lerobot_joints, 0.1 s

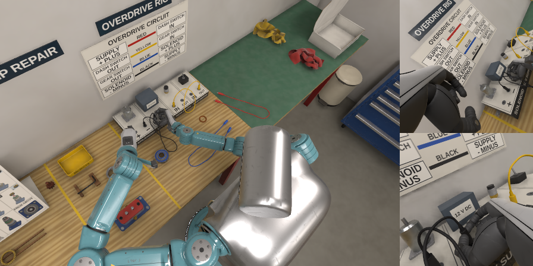R joints 37 0 -40 63 -48 -35 146, 679 -33 58, 72 59 -36, 65 -76 7, 0, tips 19 36 106, 19 57 108, 6 45 63. L joints 90 59 -76 123 54 -56 39, 525 170 274, 35 -7 -94, -79 51 -33, 12, tips 17 -28 106, 18 -66 108, 7 -43 74. Torso joints 338. Base. Camera 78 305 1141, 30 -37 -88, -68 -73 8
{"right_j1.pos": 37.5, "right_j2.pos": 0.3, "right_j3.pos": -39.8, "right_j4.pos": 63.0, "right_j5.pos": -47.8, "right_j6.pos": -35.4, "right_j7.pos": 146.3, "right_grip.pos": 0, "right_thumb_x.pos": 19.1, "right_thumb_y.pos": 36.2, "right_thumb_z.pos": 105.8, "right_index_x.pos": 18.9, "right_index_y.pos": 57.4, "right_index_z.pos": 108.4, "right_middle_x.pos": 6.5, "right_middle_y.pos": 45.0, "right_middle_z.pos": 63.1, "left_j1.pos": 89.9, "left_j2.pos": 58.6, "left_j3.pos": -75.6, "left_j4.pos": 122.8, "left_j5.pos": 53.9, "left_j6.pos": -56.2, "left_j7.pos": 38.9, "left_grip.pos": 13, "left_thumb_x.pos": 17.3, "left_thumb_y.pos": -27.8, "left_thumb_z.pos": 106.4, "left_index_x.pos": 17.6, "left_index_y.pos": -66.4, "left_index_z.pos": 107.5, "left_middle_x.pos": 6.5, "left_middle_y.pos": -43.5, "left_middle_z.pos": 74.3, "t1.pos": 338.2, "forward.pos": 0.0, "left.pos": 0.0, "turn_left.pos": 0.0}

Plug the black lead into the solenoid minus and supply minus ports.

{"right_j1.pos": 36.8, "right_j2.pos": 0.1, "right_j3.pos": -39.8, "right_j4.pos": 60.7, "right_j5.pos": -50.8, "right_j6.pos": -34.2, "right_j7.pos": 149.0, "right_grip.pos": 0, "right_thumb_x.pos": 20.3, "right_thumb_y.pos": 56.3, "right_thumb_z.pos": 93.1, "right_index_x.pos": 22.8, "right_index_y.pos": 37.2, "right_index_z.pos": 94.2, "right_middle_x.pos": 6.5, "right_middle_y.pos": 45.0, "right_middle_z.pos": 63.2, "left_j1.pos": 90.0, "left_j2.pos": 58.5, "left_j3.pos": -75.6, "left_j4.pos": 122.5, "left_j5.pos": 54.0, "left_j6.pos": -56.1, "left_j7.pos": 38.7, "left_grip.pos": 13, "left_thumb_x.pos": 17.1, "left_thumb_y.pos": -27.8, "left_thumb_z.pos": 106.4, "left_index_x.pos": 17.2, "left_index_y.pos": -66.8, "left_index_z.pos": 107.3, "left_middle_x.pos": 6.5, "left_middle_y.pos": -43.6, "left_middle_z.pos": 73.7, "t1.pos": 337.6, "forward.pos": -0.1, "left.pos": 0.2, "turn_left.pos": 0.0}
